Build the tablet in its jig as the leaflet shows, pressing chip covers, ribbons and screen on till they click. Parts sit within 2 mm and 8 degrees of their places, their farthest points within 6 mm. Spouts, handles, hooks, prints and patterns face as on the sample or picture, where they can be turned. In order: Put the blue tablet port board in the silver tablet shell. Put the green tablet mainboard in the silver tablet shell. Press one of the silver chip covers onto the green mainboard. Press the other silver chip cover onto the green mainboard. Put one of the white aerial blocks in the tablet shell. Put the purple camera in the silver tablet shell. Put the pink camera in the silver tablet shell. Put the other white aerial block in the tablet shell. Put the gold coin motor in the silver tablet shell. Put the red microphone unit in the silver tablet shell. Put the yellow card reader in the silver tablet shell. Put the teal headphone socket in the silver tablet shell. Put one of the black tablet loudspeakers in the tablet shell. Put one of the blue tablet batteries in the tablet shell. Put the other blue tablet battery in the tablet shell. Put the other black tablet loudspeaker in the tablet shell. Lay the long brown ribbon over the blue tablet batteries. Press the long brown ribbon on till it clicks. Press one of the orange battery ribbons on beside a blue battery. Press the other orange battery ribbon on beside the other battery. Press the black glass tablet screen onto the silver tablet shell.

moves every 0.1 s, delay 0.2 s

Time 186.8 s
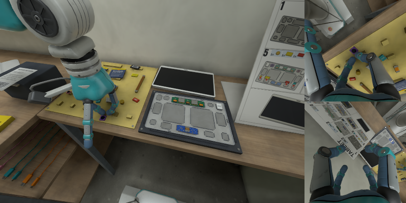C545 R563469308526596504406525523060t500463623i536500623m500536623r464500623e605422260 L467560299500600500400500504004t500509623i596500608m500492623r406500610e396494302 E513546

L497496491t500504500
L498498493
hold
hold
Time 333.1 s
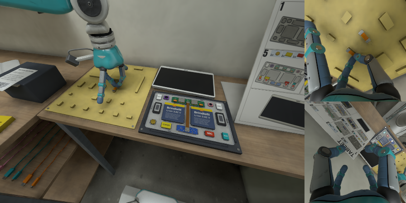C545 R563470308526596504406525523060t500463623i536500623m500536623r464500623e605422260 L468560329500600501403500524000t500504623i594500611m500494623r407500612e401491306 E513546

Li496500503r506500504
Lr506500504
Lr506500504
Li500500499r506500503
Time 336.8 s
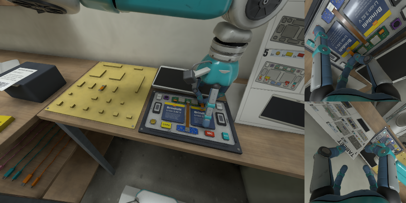C545 R563469308526596504406525523060t500463623i536500623m500536623r464500623e605422260 L535557308500600501403500524000t500503623i583500619m500494623r424500622e463495302 E513546

L500501499
L500501499
hold
hold
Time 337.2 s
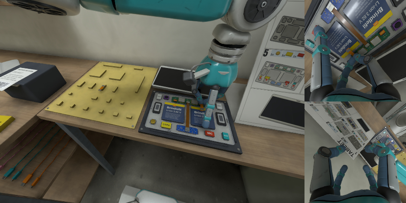C545 R563469308526596504406525523060t500463623i536500623m500536623r464500623e605422260 L535558307500600501403500523000t500503623i583500619m500494623r424500622e463495302 E513546

L500499499
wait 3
L500500499501500500500
L499502499
L499504499
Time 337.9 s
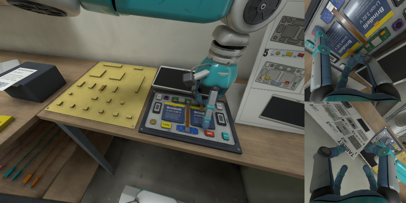C545 R563469308526596504406525523060t500463623i536500623m500536623r464500623e605422260 L535559307500600501403500523000t500503623i583500619m500494623r424500622e463495302 E513546

L499506500e500500500
L498509500
L498512500
L497515500
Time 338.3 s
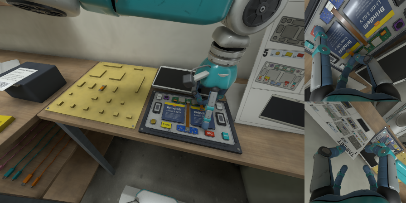C545 R563469308526596505406525523060t500463623i536500623m500536623r464500623e605422260 L535559308501600502403500523000t500503623i583500619m500493623r424500622e463495302 E513546

L497517500
L497519500
L497520500
hold
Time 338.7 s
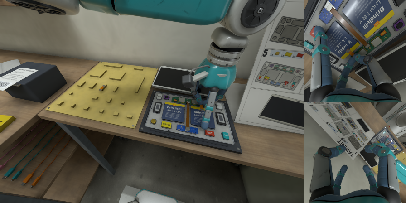C545 R563469308526596505406525523060t500463623i536500623m500536623r464500623e605422261 L535559308501600503403501524000t500503623i583500619m500493623r424500622e463495302 E513546

hold
L498513500
L499506500
L500502499
L500499499
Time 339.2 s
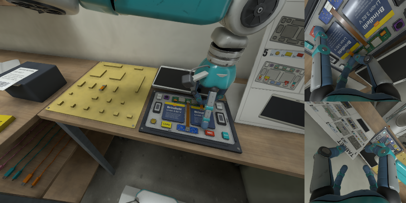C545 R563469308526596505406525523060t500463623i536500623m500536623r464500623e605422261 L535559308501600502403500524000t500503623i583500619m500493623r424500622e463495302 E513546

L500498499t500497497i504500497m500507496r495500497
Lt500504499i507500495m500500498r486500492
Lt500509500i512500491m500494500r485500491
Lt500509501r487500491
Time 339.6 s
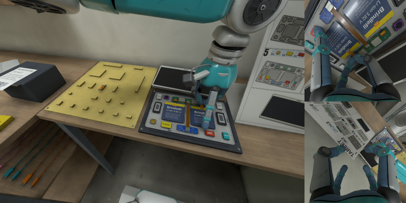C545 R563469308526596504406525523060t500463623i536500623m500536623r464500623e605422260 L535559307500600502403500523000t500504623i583500619m500493623r422500621e463495302 E513546

Lr491500493
Li505500495r493500494
Lt500502500
hold
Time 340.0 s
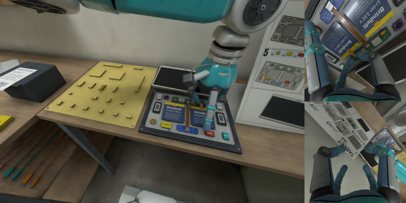C545 R563469308526596505406525523060t500463623i536500623m500536623r464500623e605422260 L535559307500600502403500523011t500512623i594500611m500488623r407500611e463495302 E513546

Li503500497
Li503500497
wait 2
L495492501
L488485503
L475487506
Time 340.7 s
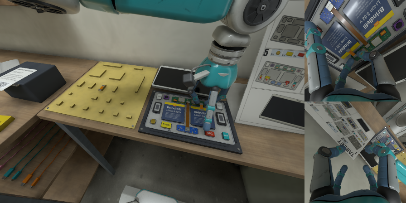C545 R563469308526596504406525523060t500463623i536500623m500536623r464500623e605422260 L535559307500600502403500523013t500513623i593500611m500487623r404500608e463495302 E513546

L462492510500501500500
L455496512
L452498513
L451499513
